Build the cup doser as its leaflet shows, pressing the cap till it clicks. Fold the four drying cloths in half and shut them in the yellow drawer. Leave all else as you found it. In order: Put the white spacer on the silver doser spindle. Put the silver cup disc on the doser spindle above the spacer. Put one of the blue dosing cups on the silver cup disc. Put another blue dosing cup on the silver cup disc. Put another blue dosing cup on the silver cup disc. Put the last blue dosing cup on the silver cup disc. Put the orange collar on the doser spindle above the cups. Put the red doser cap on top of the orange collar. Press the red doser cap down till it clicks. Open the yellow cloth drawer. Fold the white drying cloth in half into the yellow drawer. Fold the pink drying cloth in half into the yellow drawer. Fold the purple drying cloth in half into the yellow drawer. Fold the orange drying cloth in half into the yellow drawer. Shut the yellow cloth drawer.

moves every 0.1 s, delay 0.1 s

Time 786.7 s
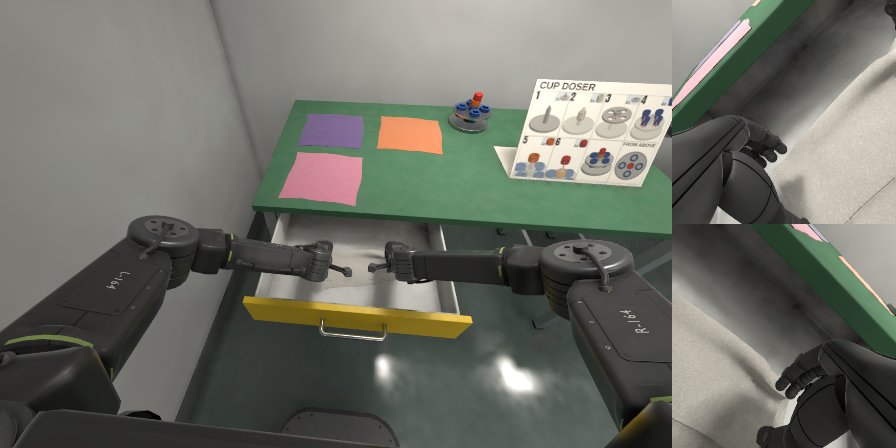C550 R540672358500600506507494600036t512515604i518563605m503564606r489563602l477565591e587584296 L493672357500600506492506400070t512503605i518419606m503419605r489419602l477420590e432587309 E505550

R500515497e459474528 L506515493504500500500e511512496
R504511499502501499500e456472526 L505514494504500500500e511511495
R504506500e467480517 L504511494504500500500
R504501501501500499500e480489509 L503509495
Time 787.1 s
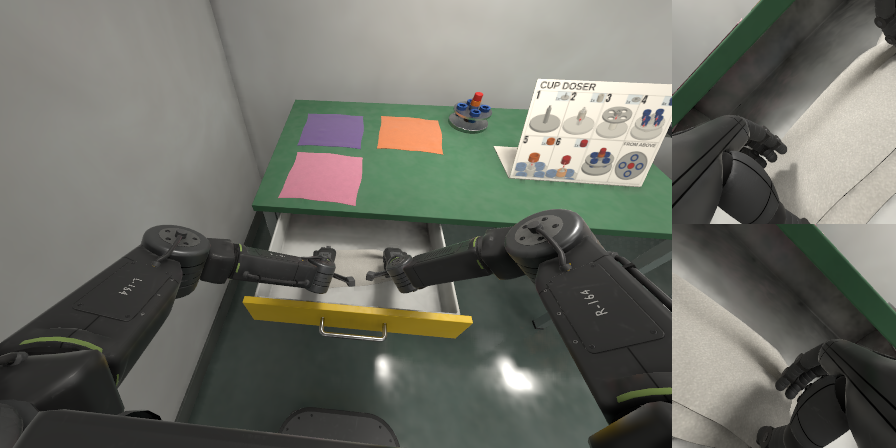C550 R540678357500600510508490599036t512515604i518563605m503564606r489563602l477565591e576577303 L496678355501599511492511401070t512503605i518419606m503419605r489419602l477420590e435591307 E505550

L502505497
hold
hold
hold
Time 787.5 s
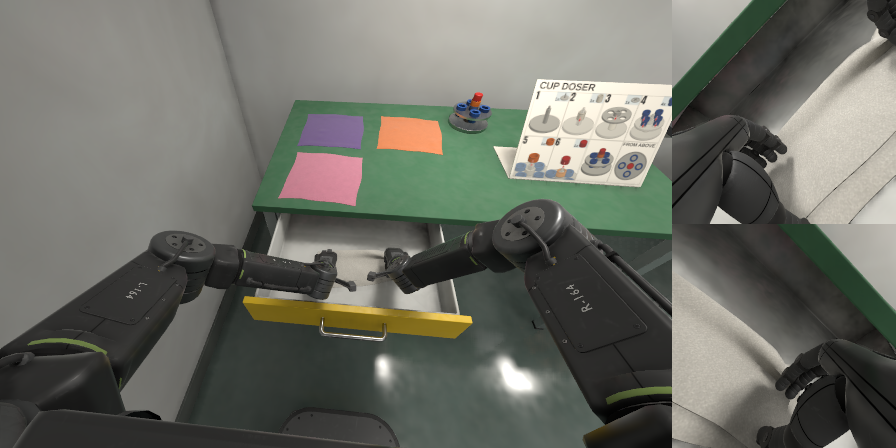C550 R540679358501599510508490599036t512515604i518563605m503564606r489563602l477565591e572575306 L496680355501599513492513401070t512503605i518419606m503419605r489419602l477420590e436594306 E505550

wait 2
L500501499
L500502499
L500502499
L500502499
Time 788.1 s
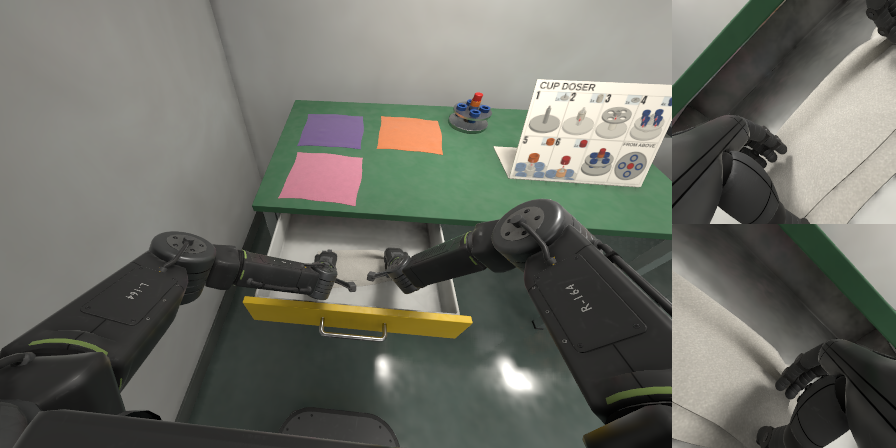C550 R540679358501599510508490599036t512515604i518563605m503564606r489563602l477565591e572574306 L496680355501599513492513401070t512503605i518419606m503419605r489419602l477420590e437594306 E505550

hold
Lt501499500
hold
L500502500
hold
Lt502499500
hold
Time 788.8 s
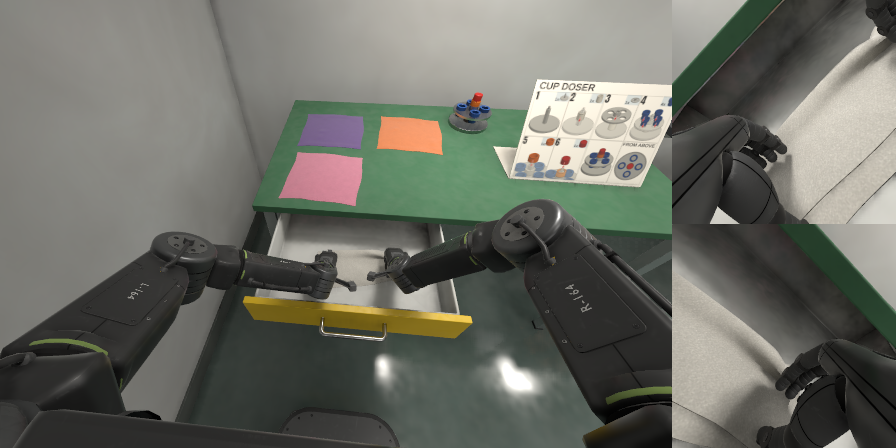C550 R540679358501599510508490599036t512515604i518563605m503564606r489563602l477565591e572575306 L496681355501599512492512401071t512503604i518419606m503419605r489419602l477420590e437594306 E505550

hold
R500500500498500500500
R500501500497500500500e500502500 Lt503498501
R500502501495500500500e501502499
R500502501495500500500e501503499
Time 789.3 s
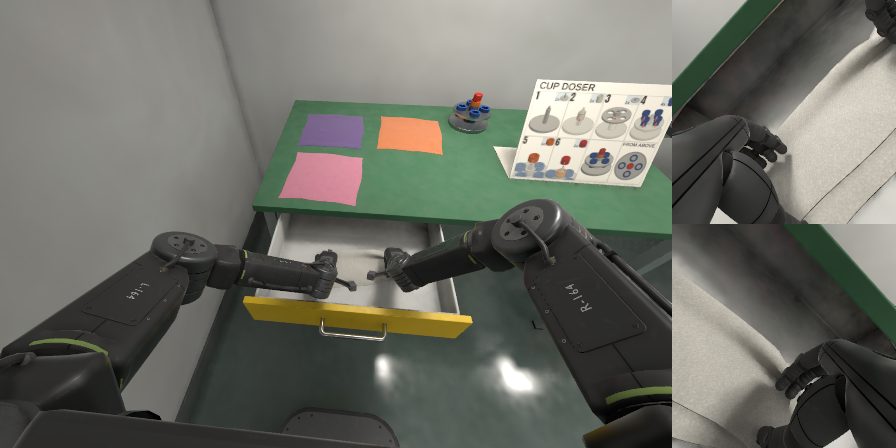C550 R540679358501600508508492599036t512515604i518563605m503564606r489563602l477565591e571574306 L497680355501599512492512401071t512503604i518419606m503419605r489419602l477419590e437594306 E505550

R501501501496500501500
Lt503497501
hold
Lt504497501
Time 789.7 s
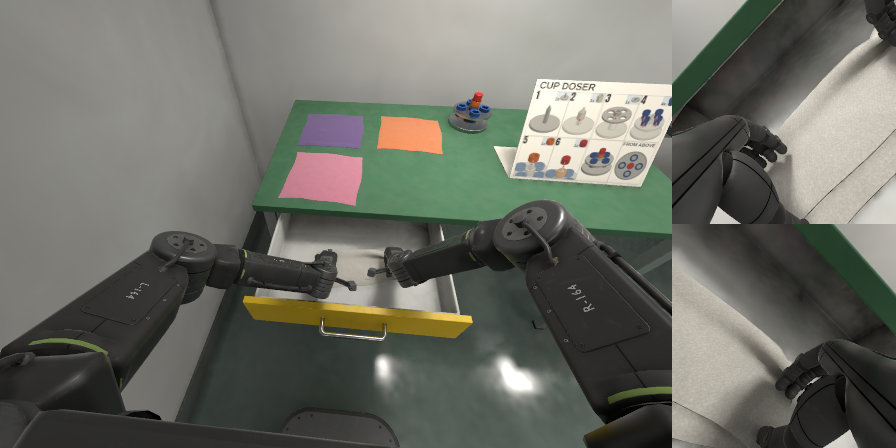C550 R540679358500600504508496600036t512515604i518563605m503564606r489563602l477565591e572575306 L496680355501599512492512401071t512503604i518419606m503419605r489419602l477419590e437594306 E505550

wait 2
R499502499 Lt503497500
R499504499500501499500e499507498
R499504499
hold
R500500499500500500500
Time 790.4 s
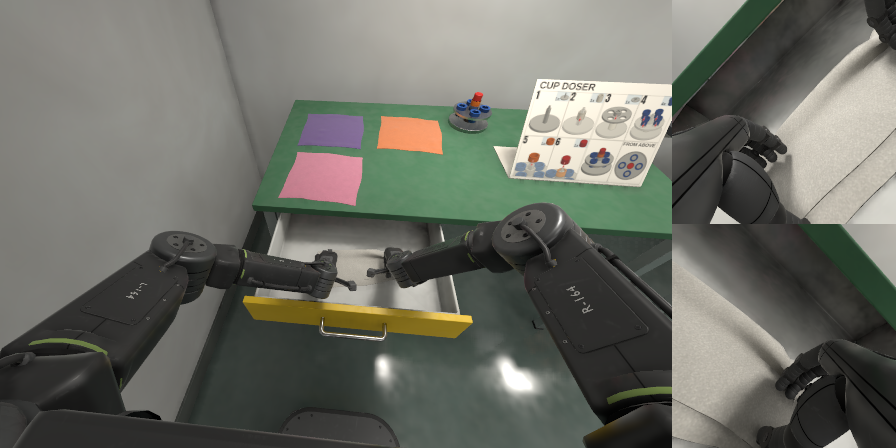C550 R540680358500600504508496600036t512515604i518563605m503564606r489563602l477565591e572576305 L496680355501599512492512401070t513502604i518419606m503419605r489419602l477419590e437594307 E505550

hold
hold
hold
R500500500
hold
R500501499
R500501499
Lt502497501
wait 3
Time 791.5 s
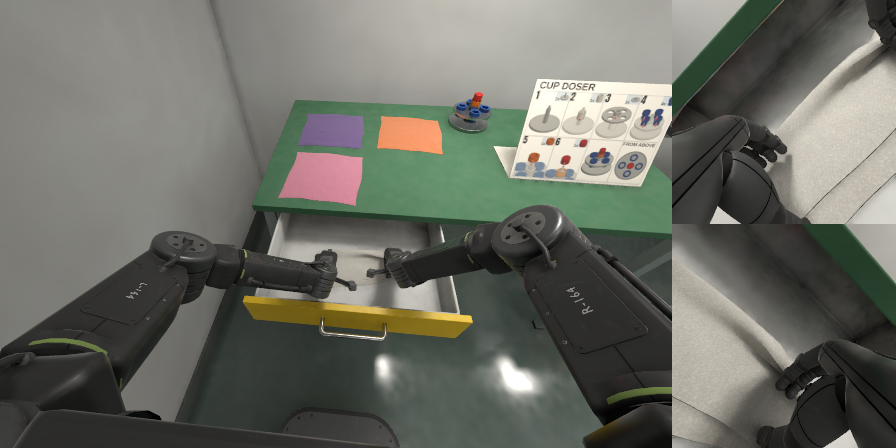C550 R540681358501600503508497600035t512515604i518563605m503563605r489563602l477565591e572577305 L496680355501599512492512401070t513502605i518419606m503419605r489419602l477419590e437594307 E505550

hold
Rm500499499
Lt501498500
hold
Rm500501500
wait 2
R501500499
R503500499
R504500499
R506500499
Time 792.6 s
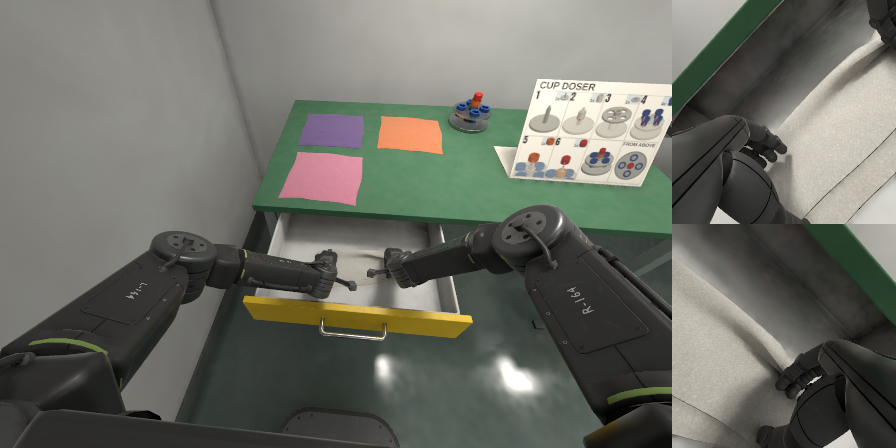C550 R541681358501600503508497600035t513515604i518563605m503563605r489563602l477565591e572576305 L497680355501599512492512401070t513502604i518419606m503419605r489419602l477419590e437594307 E505550

R506500498 Lt501498501
R506500498
R506500498
R506500499
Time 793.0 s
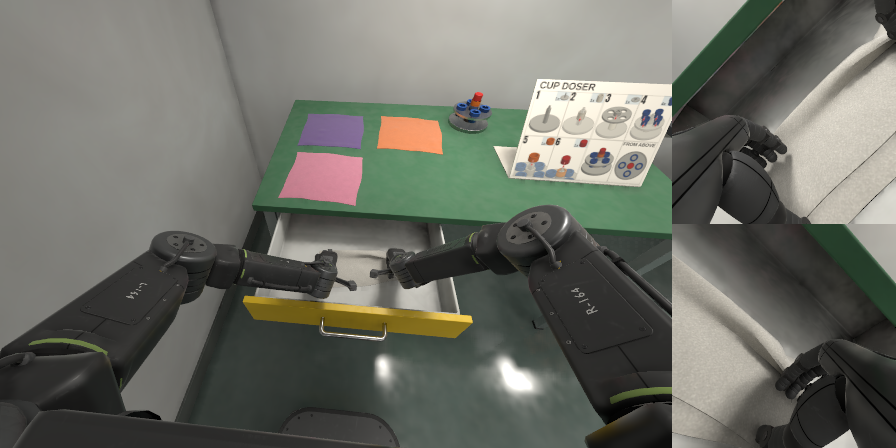C550 R543681358501600503508497600035t513516604i518563605m503563605r489563602l477565591e574576305 L497680355501599512492512401070t513502605i518419606m503419605r489419602l477419590e437594307 E505550

R506500499
R506500499
R507500498 Lt501498500
R507500498
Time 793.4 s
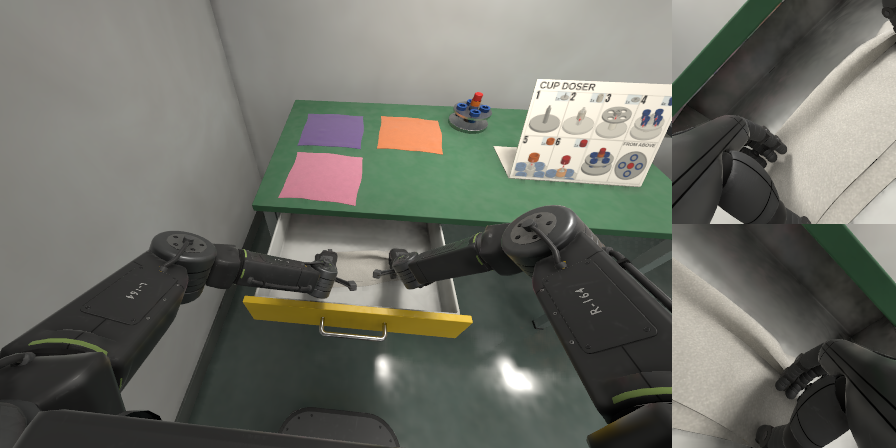C550 R544681358501600503508497600035t514515604i518563605m503563605r489563602l477565591e575576305 L497680355501599512492512401070t513502605i518419606m503419605r489419602l477419590e437594307 E505550

Rt498500500
R503500499
hold
hold
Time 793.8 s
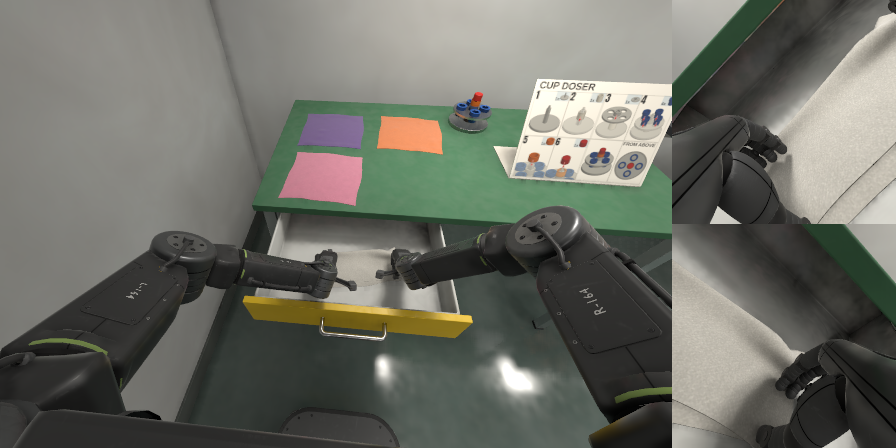C550 R546681357501600503508497600035t513516604i518563605m503563605r489563602l477565591e576576304 L497680355501599512492512401070t513502605i518419606m503419605r489419602l477419590e437594307 E505550

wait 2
Lt500499500
R500497499t498493500i500506500m500506500r500506500l500506500 L499498499t500495500i500504500m500505500r500504500l500505502
R500491499499500500500t498489500i500509500m500509500r500509500l501507501 L498492499500500500500
R499483500t498488500e508489500 L498483501499500500500t500495500i500504500m500505500r500504500l500505502
R497473500498500500500t500495500l500503500e514484499 L497472502497500500500t499495500i500504500m500505500r500504500
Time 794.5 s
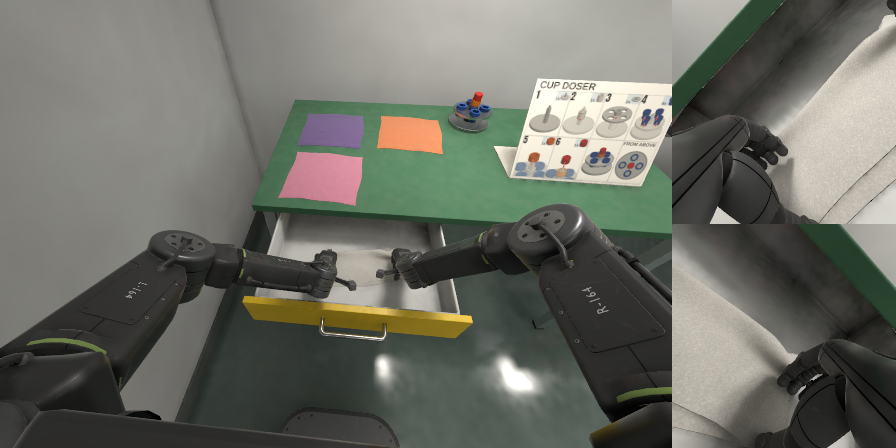C550 R546679357501600503508497600050t511508605i518570605m503570605r489570602l477572592e577575304 L496679355501599512492512401062t513498605i518423606m503423605r489422602l477424591e436593306 E505550

R495465500t501500500e516481499 L495464504496500500500i500504500r500504500
R493459501498500501500e520480497 L493457506495501500500t500498500i500501500m500501500r500506500l500503500
R490457502498501501500t501502500e519482496 L491454509495502500500t501491500i500504500m500502500r500502500
R487455503499502501500e516486496 L489452511496502501500t500498500i500501500m500501500l500499500
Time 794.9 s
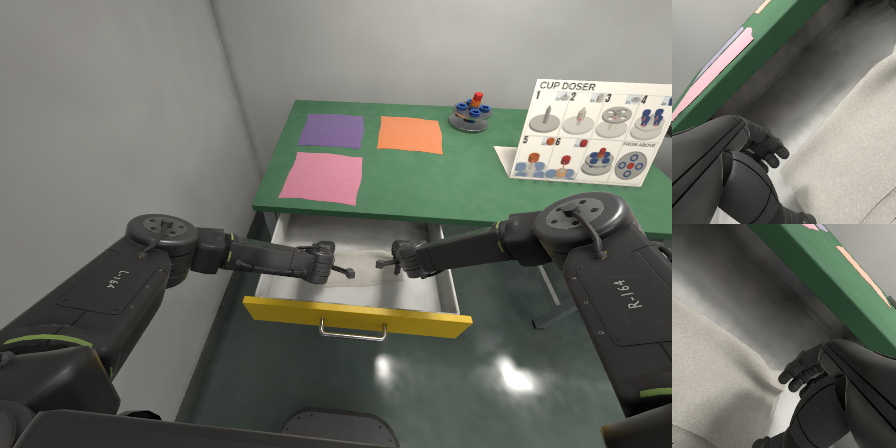C550 R544668357500600501509499600054t512506604i518572605m503572605r489572602l477574592e582569304 L495667356501600507492508401054t513494605i518426606m503427605r489428602l477428592e431586309 E505550

R484455505500502500500e514489495 L488453513496503501500t500490500i500505500m500504500
R482456506500502500500e506488499 L488454515496503501500t500504500i500499500m501500500
R483458509500502500500 L489458519496503500500i500499500m500499500
R485460512500502500500 L491461523t500506500
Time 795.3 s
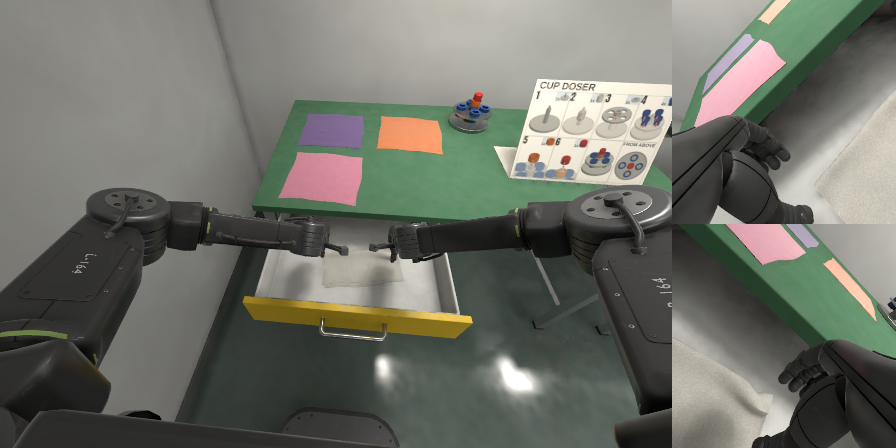C550 R539654359500600501511499599053t512507604i518572605m503572605r489572602l477574592e587565302 L491653361500600503489503401047t513489605i518429606m504429605r489427602l477426592e425575312 E505550

R487464516 L492467527498501500500
R489468521500501500500 L493471531
R491474522 L493477530
R493480520 L494483526e506489504
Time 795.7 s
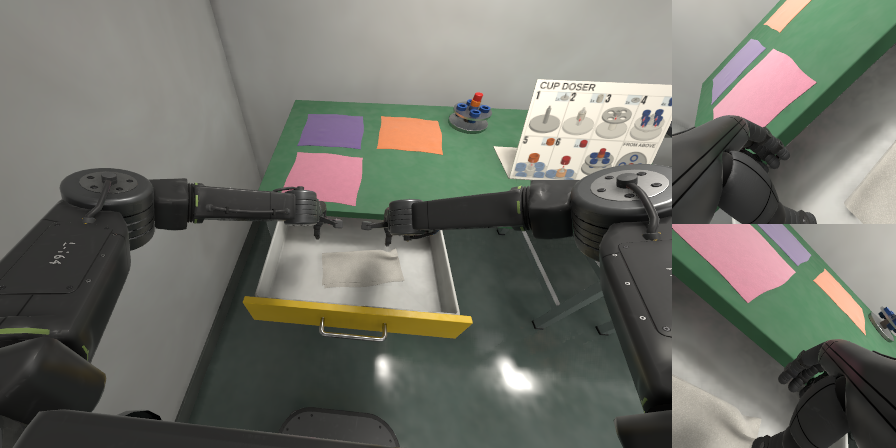C550 R535642365500600500513500599053t512507604i518572605m503572605r489572602l477574592e585558304 L488642370501600500487501401052t513493605i518428606m503428605r489427602l477426592e423568313 E505550

R495486515 L496489518e507492504
L498494510
hold
hold
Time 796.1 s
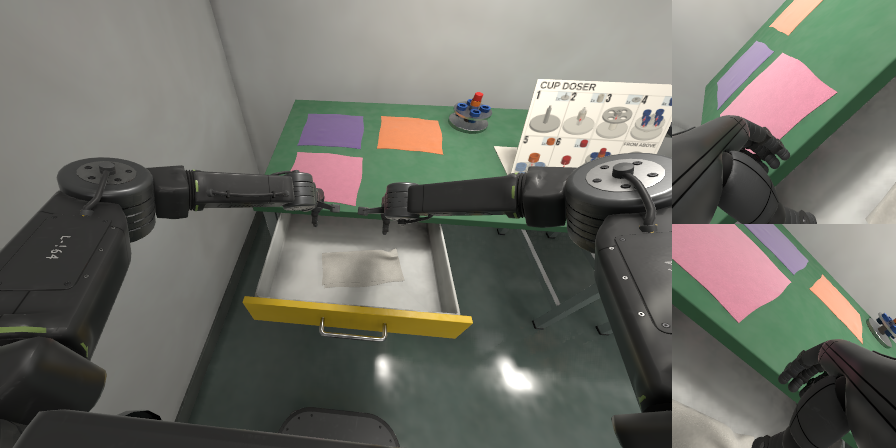C550 R534638370500600500513500599053t512507604i518572605m503572605r489572602l477574592e582556305 L487638376501600500487500401052t513493605i518428606m503428605r489427602l477426592e425564314 E505550

hold
hold
B505502500
B513506500
R499501501 B522510500
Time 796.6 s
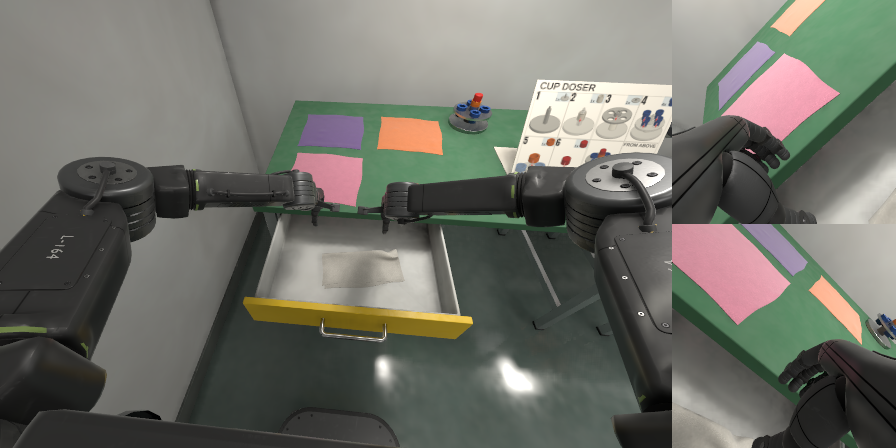C550 R533638371500600501513499599053t512507604i518572605m503572605r489572602l477574592e582556306 L486638377500600501487501401052t513493605i518428606m503428605r489427602l477426592e425564315 E505550

B530514500
B538517500
B544520500
B548521501
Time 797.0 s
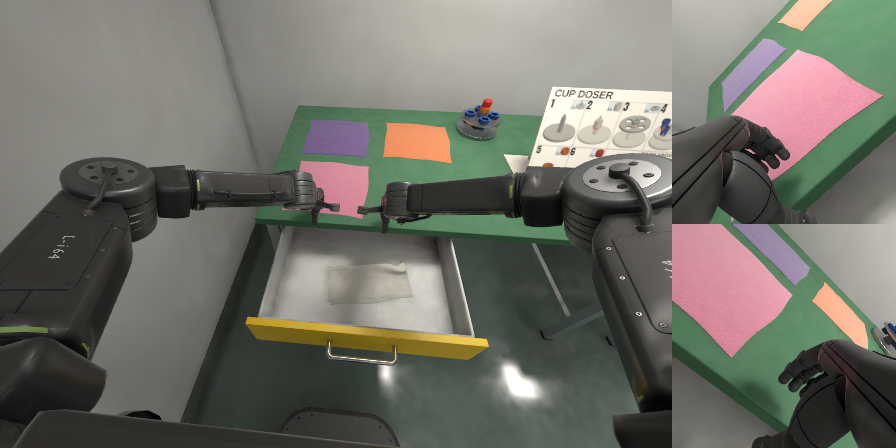C550 R533638371500600500513500599053t512507604i518572605m503572605r489572602l477574592e583556304 L487638377500600501487501401052t513493605i518428606m503428605r489427602l477426592e426564312 E505550

B549522501
B550523500
B549522500
B545520500
